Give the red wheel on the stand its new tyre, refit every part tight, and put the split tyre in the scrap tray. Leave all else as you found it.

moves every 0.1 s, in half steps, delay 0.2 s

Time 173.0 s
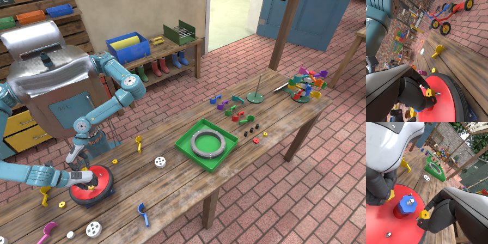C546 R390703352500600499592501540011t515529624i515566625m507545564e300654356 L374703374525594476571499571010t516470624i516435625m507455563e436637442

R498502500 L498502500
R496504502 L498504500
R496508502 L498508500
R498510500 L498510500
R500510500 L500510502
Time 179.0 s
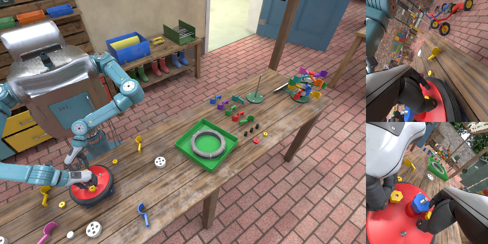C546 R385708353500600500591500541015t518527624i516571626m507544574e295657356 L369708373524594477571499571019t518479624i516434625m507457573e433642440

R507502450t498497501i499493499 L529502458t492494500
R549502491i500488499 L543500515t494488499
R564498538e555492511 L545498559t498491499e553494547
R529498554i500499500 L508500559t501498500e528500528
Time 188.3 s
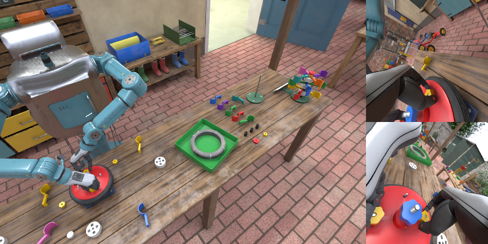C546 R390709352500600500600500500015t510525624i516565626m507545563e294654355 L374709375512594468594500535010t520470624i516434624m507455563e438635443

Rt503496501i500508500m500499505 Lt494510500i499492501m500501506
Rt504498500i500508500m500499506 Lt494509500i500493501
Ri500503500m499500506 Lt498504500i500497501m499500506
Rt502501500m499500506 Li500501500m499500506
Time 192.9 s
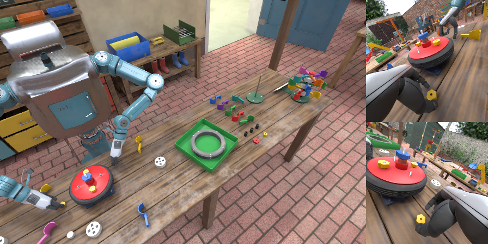C546 R346724343517595525582500443026t515519624i515575625m506544574e252656364 L397729402469595497490500600019t516476624i516429625m506456573e453663483

R502526500500512500500t501508499i501493499m500500498 Lt500496500i500504500
R500526500t501500500i500499500m500499500 Lt500496500i500505500
R500520500t500504500i500495500m500500499 Lt500495500
R500512500t500499501i500500501m500500501 Lt500495500i500505500
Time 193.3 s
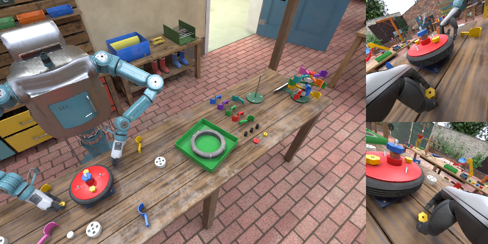C546 R347729343520595523576500435019t516523624i515571625m506543573e253659365 L397730402469595497490500600014t515474624i516433625m506457574e453663482

R500506500t500503500i500497500 Lt500498499i500503499
Rt500504500i500496500 Lt500492498i501508498m500500498
Ri500495500 Lt501486496i502514496m500500497
Rt500504500i500496500 Lt501485496i502514496m500500497
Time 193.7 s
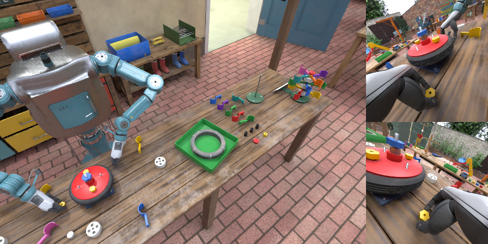C546 R347730343520595523576500435016t516525624i515569625m506543574e253660365 L397730402469595497490500600012t515473624i515434625m506456574e453663482

Rt500499500i499500500 Lt501484496i502515496m500500497
Rt500504499i500495499m500500499 L500498500t501488497i501511497m500500497
Rt500508498i501491498m500500497 L500484500t501494499i501506499m500500497
R500498500t501511497i502489497 L500464500m500500497
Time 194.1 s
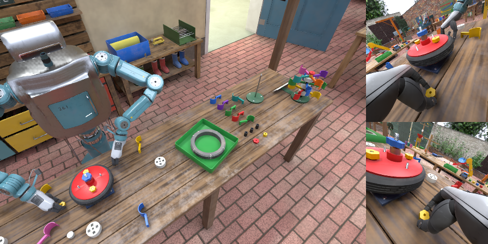C546 R347730343520595523576500435012t516527624i515566625m506543573e253660365 L397730402469595497490500600011t515471624i515435625m506456569e453663482

R500480500m500500497 L500442496500498500500i501507498m500500497
R500456500t501512497i502489497m500500497e490474495 L498426492500496500500m500500497
R504434502i501489497m500500497 L495422478500492500500
R512418505500502500500m500500497 L492424461500486500500m500499498
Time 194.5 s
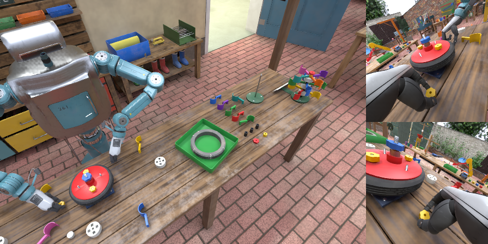C546 R347726343520595523576500435011t516528624i516565625m506543570e252657365 L397719401469595496489500599012t515472625i516435625m506456566e455658482

R531414512502504500500 L488434441500478500500e488476439
R551420519502504500500m500500497 L485442425500472500500e479480423
R570432528500506500500 L487458413500470500500
R582446535500508500500t501512497m500500497 L489472411500470500500
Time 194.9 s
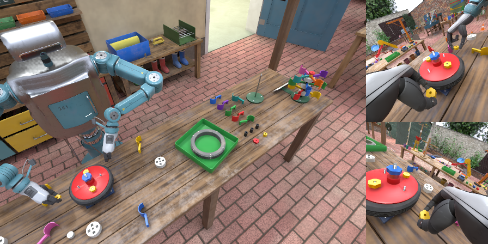C546 R353709345520595523574500433011t516528624i515565625m506543567e254653363 L394705389470595492474500597012t515472625i516435625m506455564e453653470

R578466541500508500500t501513497i502488497m500501498 L493486423500474500500t501492498
R564486540500506500500t501514496i502487496m500501498 L496496440498480500500t501490497i501508498m500500499
R538506528500504500500t501514496i502485496m500501499 L498508464498488500500t501488497i501510497
R519514515 L499514482500494500500t500493498i500506498
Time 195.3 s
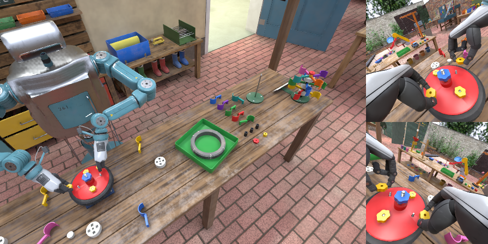C546 R369701353521595522570501429011t516529624i515565625m506544563e267656358 L393701373472595487457499590012t516472624i516435625m506455564e445654456

R506512506 L500512494
Li501507499
L500500502498500498500
hold
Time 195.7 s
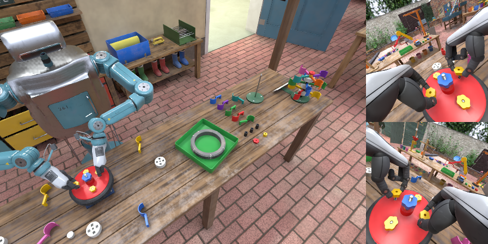C546 R371703355522595522570501428011t516529624i515565625m507545563e270658358 L393703370472595486454499589012t515472624i515434625m506455563e444655454

L500500500
hold
hold
R502502500 L502502500
R502504500 L504504498
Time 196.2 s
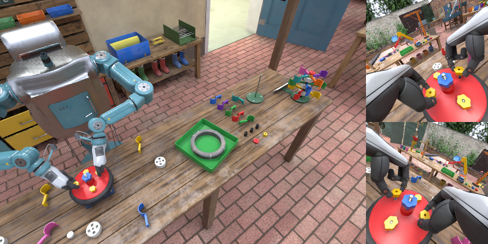C546 R371703355522595522570501428011t516529624i515565625m507545563e270658358 L393703370473595486454500589012t515472624i515434626m506455563e444655454

R502508502 L504508498
R500510502e500498498 L500510500
R500510500 L500510502e500500500
R500508498 L500510500
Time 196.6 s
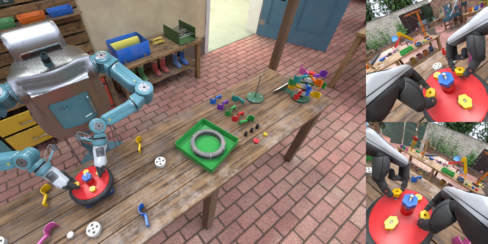C546 R371705355522595522570501429011t516529624i515565625m507545563e270658358 L393704370473595486454500589012t515472624i515434626m506455563e444656455

R500508500 L500508500
R500510500 L500510500
R500510500 L500508500
R500508500t500511498i502489497 L500508500t500495499i501505498
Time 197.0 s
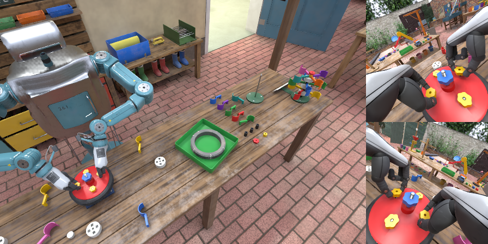C546 R371706355522595522570501428011t516529624i515565625m507545563e270658358 L393706370473595486454500589012t515472624i515435626m506455563e444656455

R500506500t500504499i501496499 L500506500t500498500i500502500
Rt500499500i500501500 L500504500t500501500i500499500
Lt500501500i500498500
Rt501499500i500502500 Lt500501500i500498500
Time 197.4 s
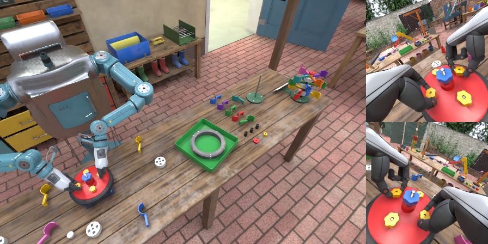C546 R371708355522595522570500429013t515527624i515566625m507545563e270659358 L393708370473595486454500589014t515474624i515434626m506455563e443657455

Rt501498500i500502500 Lt500502500i500497500
Ri500502500
R498500502 L498500502
R488500507t499500500i500501500m500499505 L491500509m500501505
R473500510t499500500m500500506 L479500519m500500506
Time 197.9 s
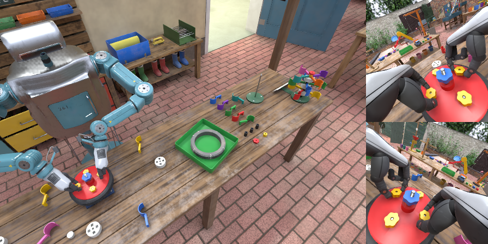C546 R371708355522595522570501429016t516525624i515568625m507545563e270659358 L393708370473595486454500589018t515476624i515431626m506455563e443657455

R455502509m500500506 L461500522m500500506
R450502501m500500504 L449500515i501504499m500500505
R490502473i501489499 L477502477i501511499e481498475
R543500451500500500500i501489498 L522502439i501513499e484486473
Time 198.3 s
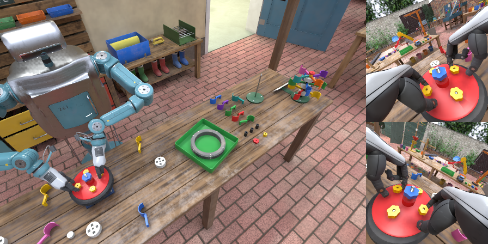C546 R364708356522595521570500428020t515525624i514576626m507544570e263657360 L387708373473595485454501589022t515476624i514421626m506456570e442659454

R562500472i500497499m500500502 L553500455i500504500m500500501e504486496
R551502513t500499500i500501500 L554500499i500499500m500500502e523492523
R551498525m500500502 L556498509
R557500521t507503500 L562500502t494495499
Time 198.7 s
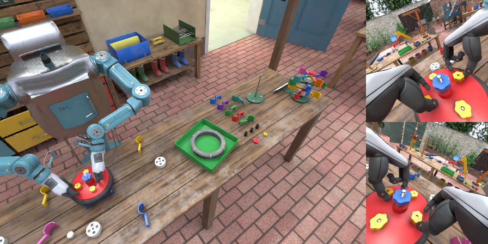C546 R372708351521595522570501428019t509522624i515568625m507544572e271659358 L393708366472595486455500589021t520480625i515432625m506456572e442657452

R518502537t511511500 L530502528t494489498
R461502552t507515499 L482500561t496484498
R436500528t502506499m500500501e441490508 L447498545500500500500t500495500e500508506
R447498487t499500500 L446498503t501500500m500500501e480504473
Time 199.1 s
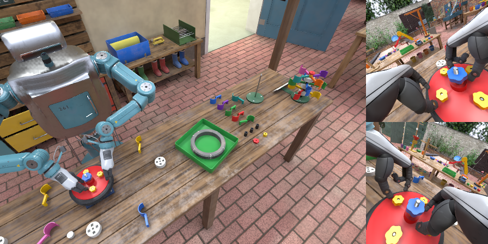C546 R375708359521595522570501428017t517525624i516569625m507544573e273661358 L398708373473595486454500589017t514475624i515431625m506456573e446657459

R452502473t497498500 L446504491e474506464
R443504475 L438502498t501502500i502505499
R482504465i499489499 L470502472i502511499
R541500450i500488498 L518502439i502515499
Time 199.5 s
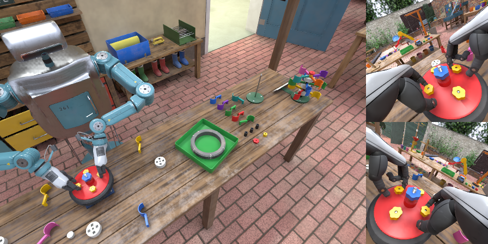C546 R364708356522595521570500428021t515525624i515578626m507544574e263657360 L388708373473595485453501589022t515475624i514420626m507456574e442658454

R564500472i500497499 L553502455i500505500
R551500513i500501500 L554502499i500499500e523488523
R548498527 L556498509
R557502523t508504501 L562498502t494496499
